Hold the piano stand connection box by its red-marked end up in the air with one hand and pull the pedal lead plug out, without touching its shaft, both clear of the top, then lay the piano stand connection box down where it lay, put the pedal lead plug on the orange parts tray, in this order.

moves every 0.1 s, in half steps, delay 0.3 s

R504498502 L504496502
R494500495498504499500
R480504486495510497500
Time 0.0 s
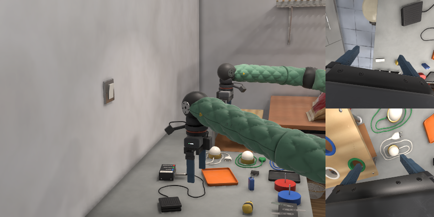C512 R572617726500600500464500407110e690577771 L523619543500600500535500594110e605581447

R463508474491518496500
R448512465488526492497 L502498501500500500497
R438514458485530491500 L500498509502500501500
R436516457485532491496 L500498524504498500492
R438516458485532493500 L500500553510496498500
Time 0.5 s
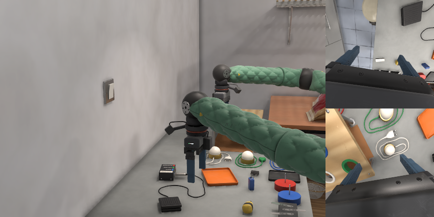C512 R564620721504600494453496412109e681579767 L523619543500600500535500594107e605581447

R438516458485532493500 L497502582515494496492
R438516458485530493500 L493506600518492495500
R439518456485530493500 L490506606518492495491e452510566
R439518456485530493500 L490506606517494497500e453506568
R439516456485532493496 L490504606519494498492
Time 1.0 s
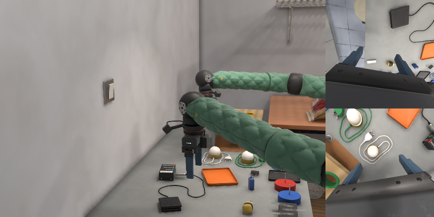C512 R546625709508597478428490431105e664584755 L521621560503599511531489594091e598583455

R440518454485532491500e434518434 L492504607519492498500
R440520454485530491500e435522430 L492506607520492496492e472518546
R441518455485530493500 L490504606520494496500e459522574
R443522456485530493497 L490504608517494497492e458526580
R441524455485532493500 L491506610517492497500
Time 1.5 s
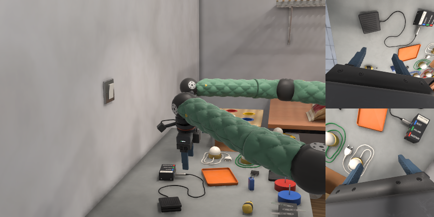C512 R528631696508592462410490457101e649588741 L518623589505596528524472593066e589585470

R443524452485532493500 L491502610520492496492
R446526451485532493500 L491504609520492496500
R450530450485530493500 L491506604519492498493e471526581
R457532451485530493500 L491502600519494498500e474522580
R468530459487530494497 L491502586517494497497
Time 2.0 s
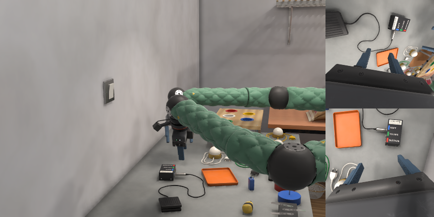C512 R511638684501585448401493486098e638595727 L514626618507590543516456588050e580591489

R481528469489524495500 L496502566514494498500
R492518479493516497500 L499498546511496501500
R500506487496510498500 L501496522506498501500
hold
L502496501
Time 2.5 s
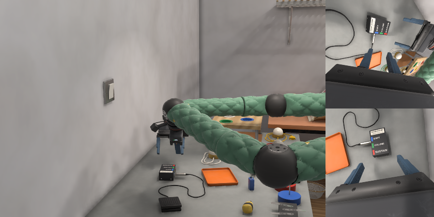C512 R503647673493579439401500510095e634602719 L512627639507583556510444582040e576596502

hold
hold
hold
hold
hold
R504496502
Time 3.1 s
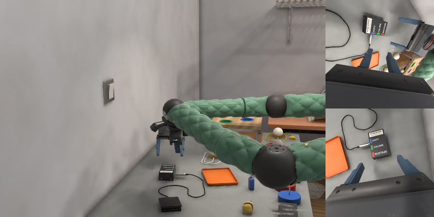C512 R503647673492579439401500512095e634602720 L512627640507582557510443581040e576596502

hold
L506494501
hold
L504494502
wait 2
R503508493
R503520484
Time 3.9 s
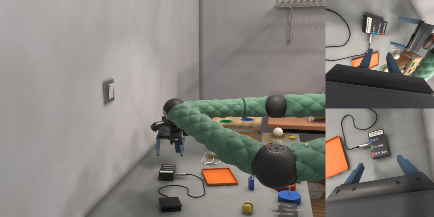C512 R503647673492579439401500512095e634602720 L512627640507582557510443581040e576596502

R502534472498500499500
R500540467
R500540467
R500534471
R502522481
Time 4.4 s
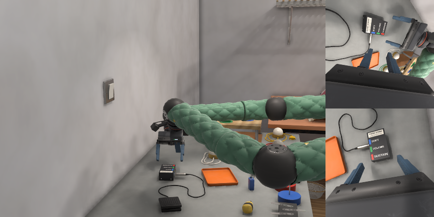C512 R502655667493579438401500512095e633606717 L512627640507582557510443581040e576596502

R503512488
R504502497
hold
R504496502500500500460
R504496500500500500460
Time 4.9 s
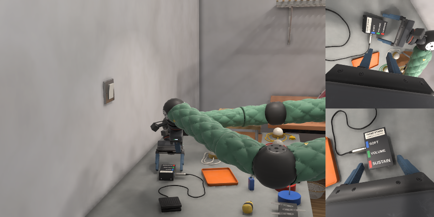C512 R502661662493579439401500512095e632610714 L512627640507582557510443581040e576596502

R504496500500500500460
hold
R502496501499500502460
R502496501499500502490
R504496502500500500490
R504496502500500500490
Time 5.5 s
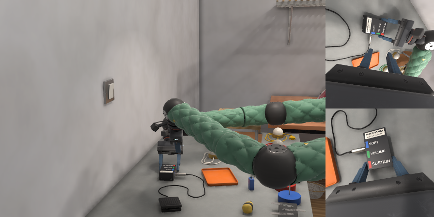C512 R502661662493579439401500512062e632610714 L512627640507582557510443581040e576596502

hold
hold
R504496500
hold
hold
R504474502
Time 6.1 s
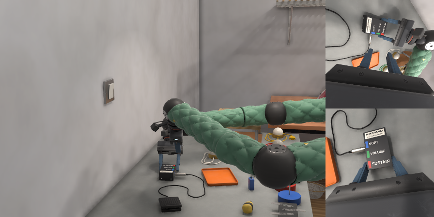C512 R502661662493579439401500512063e632610714 L512627640507582557510443581040e576596502

R504448502
R504420502
R504410500
R504424500
R503452499
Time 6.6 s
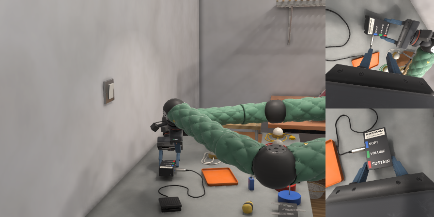C512 R502652662493579439401500512063e633605716 L512627640507582557510443581040e576596502

R502476501
hold
hold
hold
hold
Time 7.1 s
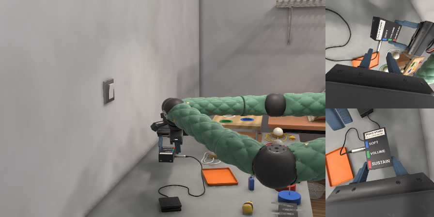C512 R501641662493579439401500512063e632600716 L512627640507582557510443581040e576596502

hold
L505508509
L505522518
L507536528
L506542534e494526541
L508544535e493524543
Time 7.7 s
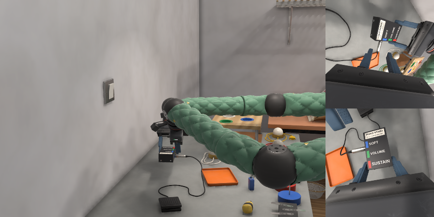C512 R502641662493579439401500512063e632600716 L512628641507582557510443581040e576597504

L507536528
L506526520
L505512513
L504504506
hold
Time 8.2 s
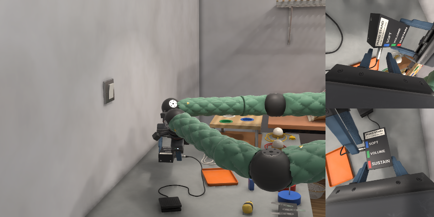C512 R501641662493579439401500512063e632600716 L513640649507582557510443581040e575602509

hold
L502496501500500500460
hold
L504496502
hold
hold
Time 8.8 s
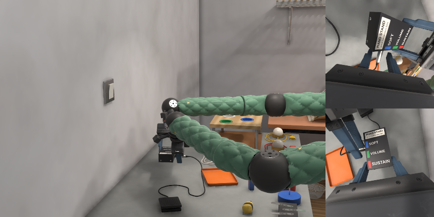C512 R502641662493579439401500512063e632600716 L513641650507582557510443581040e575602510

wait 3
R504496500500502500500 L506496501
R503496499500506500500 L511496501
R502496501499508502500 L515496500
R499496502499508502500 L520496500
R498496504499508502500 L524496500
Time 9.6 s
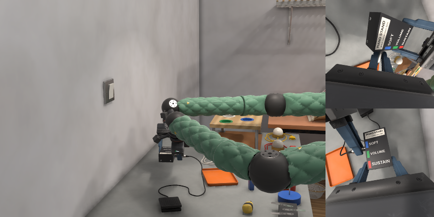C512 R502641662493579439401501512063e632600717 L514641650507582557510443581012e575602509

L527496499
R496496503 L529496500
L529496500
L531496499
R504496500500500500500 L535496496
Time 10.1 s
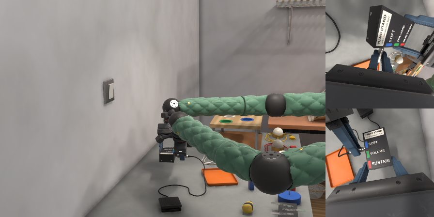C512 R502641662492578438401501514063e633600717 L517641650506582557510443581012e575602507

L537496495e500504500
L535496496e500502500
L522496499
hold
hold
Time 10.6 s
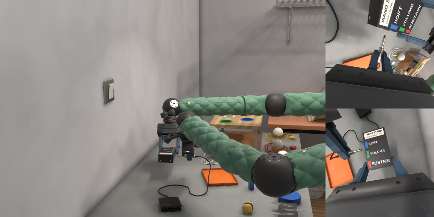C512 R501641662491579439401500515063e633600717 L525641649507582557510443581012e576602502

hold
hold
hold
hold
R506492501
